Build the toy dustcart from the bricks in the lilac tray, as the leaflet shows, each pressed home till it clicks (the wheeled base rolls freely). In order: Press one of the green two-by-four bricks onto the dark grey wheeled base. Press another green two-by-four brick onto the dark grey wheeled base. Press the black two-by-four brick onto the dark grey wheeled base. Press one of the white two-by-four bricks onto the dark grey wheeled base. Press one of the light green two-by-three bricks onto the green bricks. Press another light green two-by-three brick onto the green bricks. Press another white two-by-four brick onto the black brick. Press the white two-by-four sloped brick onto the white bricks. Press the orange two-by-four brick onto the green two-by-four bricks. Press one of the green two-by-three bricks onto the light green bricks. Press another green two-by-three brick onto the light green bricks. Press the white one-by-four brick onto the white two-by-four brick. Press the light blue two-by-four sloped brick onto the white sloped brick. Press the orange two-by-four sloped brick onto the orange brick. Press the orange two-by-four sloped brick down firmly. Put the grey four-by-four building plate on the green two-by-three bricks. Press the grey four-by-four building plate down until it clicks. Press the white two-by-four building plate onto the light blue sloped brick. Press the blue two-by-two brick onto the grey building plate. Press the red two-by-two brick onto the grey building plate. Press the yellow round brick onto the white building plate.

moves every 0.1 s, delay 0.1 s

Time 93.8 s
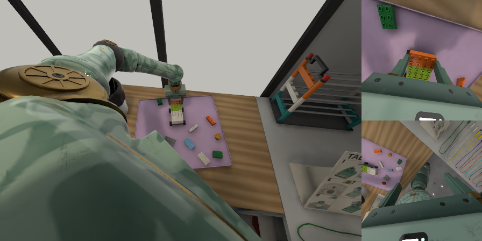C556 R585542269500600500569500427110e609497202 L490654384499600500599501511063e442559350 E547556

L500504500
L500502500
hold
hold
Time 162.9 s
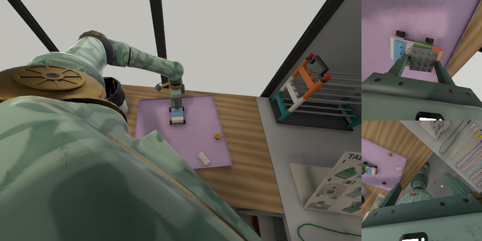C556 R585542269500600499569500427110e609497201 L491645377500600502490498599070e436553350 E547556

L500492500498500500500
L500493500
hold
hold
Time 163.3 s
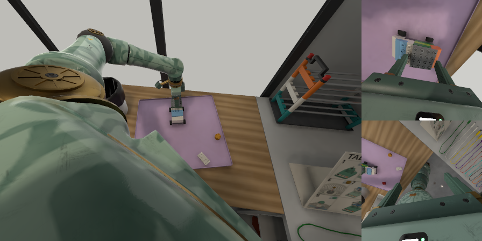C556 R585542269500600499569500427110e609497201 L491642378500600500490500600070e435552350 E547556

L500500499500500500468
hold
hold
hold
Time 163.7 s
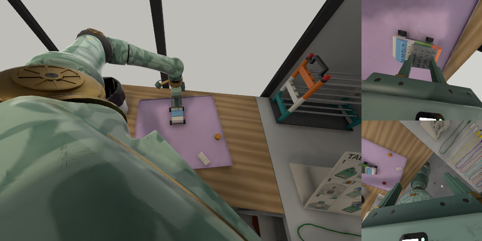C556 R585542269500600499569500427110e609497201 L491642378500600500490500600038e435552350 E547556

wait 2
L499502501
L499505503
L500508502505500501500
L500510501509500501500
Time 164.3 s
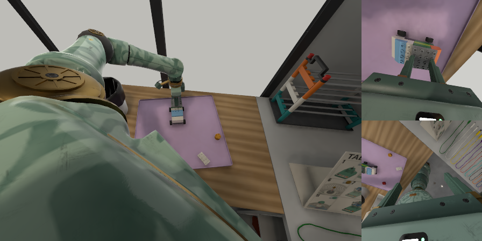C556 R585542269500600499569500427110e609497201 L491643378500600500490500600038e436552350 E547556

L500512499507500500500
L500513500502500500500
L500515500494500500500
L500516500488500499500
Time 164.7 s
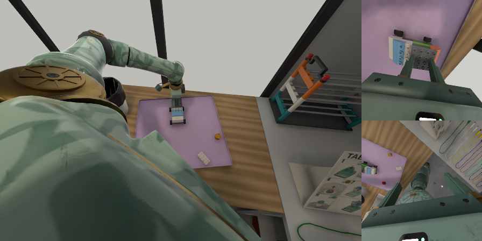C556 R585542269500600500569500427110e610497202 L491644379499600508490492599038e436553351 E547556

L500515501492500499500
hold
L500514498501500500500
L500512498503500500500
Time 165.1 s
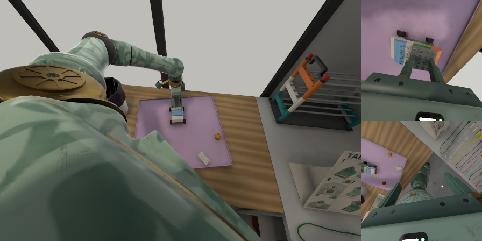C556 R585542269500600500569500427110e610497202 L491645380500600498490502599038e438554351 E547556

L500505498
L500499499499500500500
L500497501
hold
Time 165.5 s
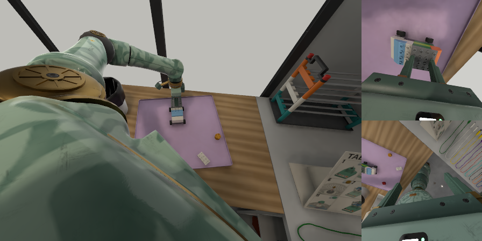C556 R585542269500600499569500427110e609497201 L491644378499600500490500600038e436553350 E547556

hold
hold
L501491498500500500535
L503483495500499500500
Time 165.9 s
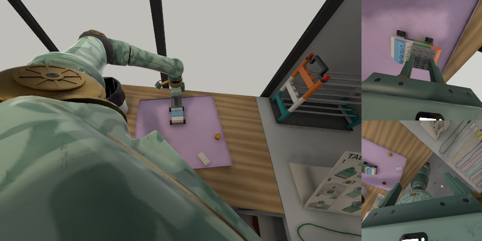C556 R585542269500600500569500427110e609497201 L491644378500600500490500600038e436553350 E547556

L509485482500497500500
L515493466500495500500e501495501
L522502454500492500500
L526509447500489500500
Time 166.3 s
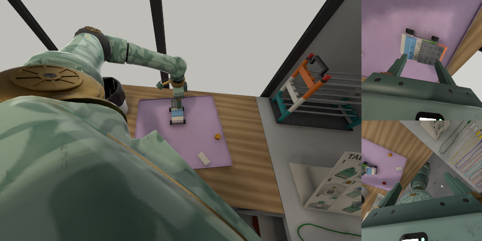C556 R585542269500600499569500427110e610497201 L495639371500600500486500599073e435550350 E547556

L526513443500487500500
L526514443500486500500
L527515443500486500500
L527514443499486500500
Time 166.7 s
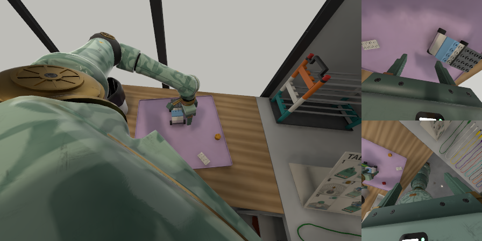C556 R585543269500600499569500427110e610497201 L507644347500600501468499595073e443556351 E547556

L527514444499486500500e538520497
L527515443500486499500e541522494
L526517445500487499500
L524520447500489500500
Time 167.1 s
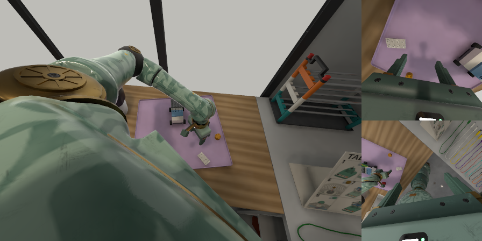C556 R585542269500600499569500427110e609497201 L519650323500600500449500586073e460565350 E547556

L518521461500493500500
L511520477500496499500
L504515491
L500509498
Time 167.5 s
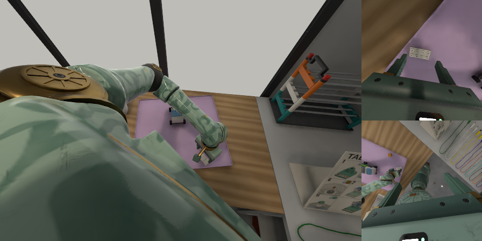C556 R585542269500600500569500427110e609497201 L527659306500600501439500580073e473575343 E547556

L500503500
L500501500
hold
hold
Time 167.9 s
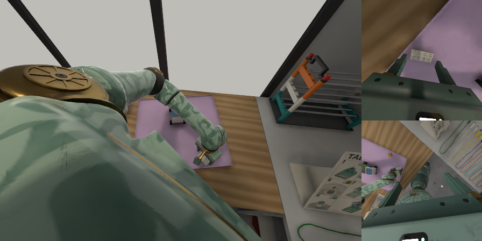C556 R585542269500600499569500427110e609497201 L527661305500600500439500579073e474576342 E547556

hold
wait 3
L500505500500499500500
L500512500500498501500
L500515499
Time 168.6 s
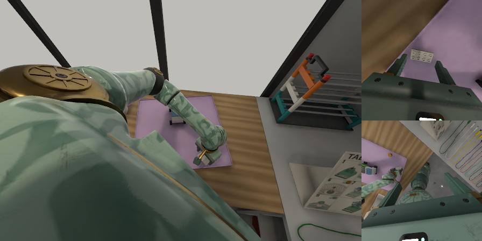C556 R585542269500600499569500427110e609497201 L527662305500600500439500579073e474577342 E547556

L500514500
L500510500
L500506500
hold
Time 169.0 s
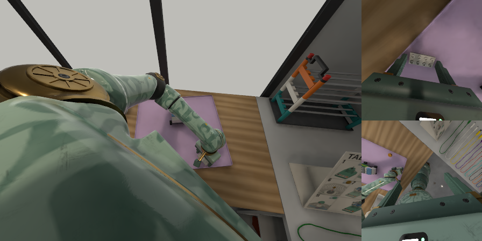C556 R585542269500600499569500427110e609497201 L527668305499600500438499578073e474580340 E547556

hold
hold
L500500500500500499479
hold
hold
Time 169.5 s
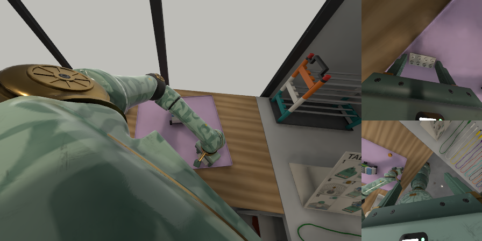C556 R585542269500600499569500427110e609497201 L528669305500600500438500578063e474580340 E547556

L499500499
L499496500
L499490500500499500500
L496483507499497500500
L490478517499493500500
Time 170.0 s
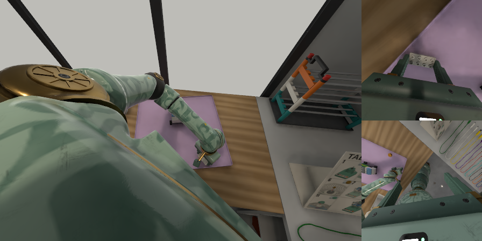C556 R585542269500600499569500427110e609497201 L527667305500600500437500578063e474579340 E547556

L484475529500488501500
L479475538500483501500
L475477543500479500500
L473478547500476500500
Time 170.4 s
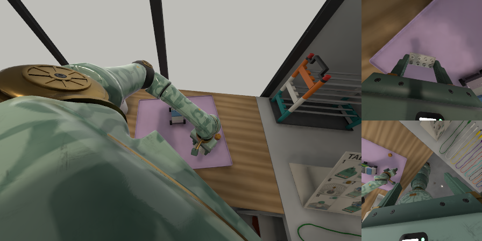C556 R585542269500600500569500427110e609497201 L521657317500600500425500566063e463571347 E547556

L472479547500475500500e463473509
L474479547500474500500
L473480548500474500500
L473480547500476500500
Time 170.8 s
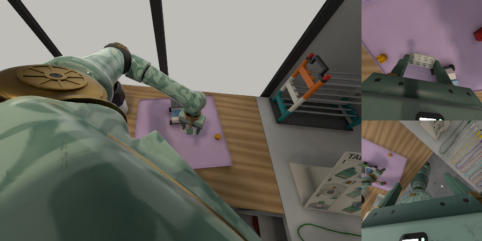C556 R585542269500600500569500427110e609497201 L509647337501600500406501534063e446560350 E547556

L473481547500477500500
L473484548500479500500
L477491541500484500500
L484502528500490501500
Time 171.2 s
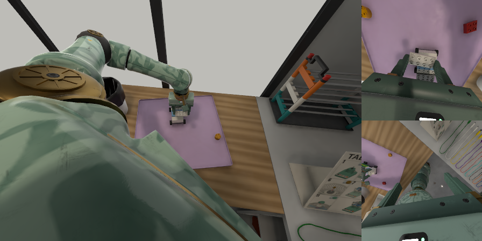C556 R585542269500600500569500427110e609497201 L497639358501600500400501499063e434552349 E547556

L491508516501495501500
L497508506
L499505501500500500500
hold
